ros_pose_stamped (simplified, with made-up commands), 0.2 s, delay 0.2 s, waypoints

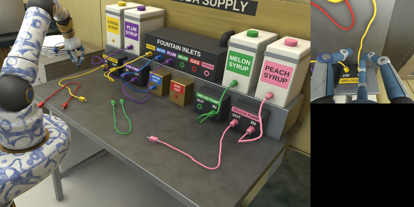R 551 388 101, 26 -1 -97, 56 82 14, 21, tips 0 -36 146, 8 5 147, -9 5 147. Base. Camera -230 -817 648, 66 57 -49, 67 -74 4
pose: {position: {x: 0.5508, y: 0.3882, z: 0.1009}, orientation: {x: 0.298, y: 0.946, z: 0.033, w: 0.125}}
gripper: {position: 0.0211}
thumb: {thumb_x: 0.0000, thumb_y: -0.0356, thumb_z: 0.1460}
index: {index_x: 0.0082, index_y: 0.0047, index_z: 0.1467}
middle: {middle_x: -0.0090, middle_y: 0.0054, middle_z: 0.1468}
base: {forward: 0.0000, left: 0.0000, turn_left: 0.000}

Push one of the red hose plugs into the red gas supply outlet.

pose: {position: {x: 0.4646, y: 0.3489, z: 0.1224}, orientation: {x: 0.510, y: 0.857, z: -0.010, w: 0.075}}
gripper: {position: 0.0206}
thumb: {thumb_x: 0.0000, thumb_y: -0.0356, thumb_z: 0.1470}
index: {index_x: 0.0084, index_y: 0.0047, index_z: 0.1467}
middle: {middle_x: -0.0089, middle_y: 0.0046, middle_z: 0.1469}
base: {forward: 0.0002, left: 0.0001, turn_left: -0.001}
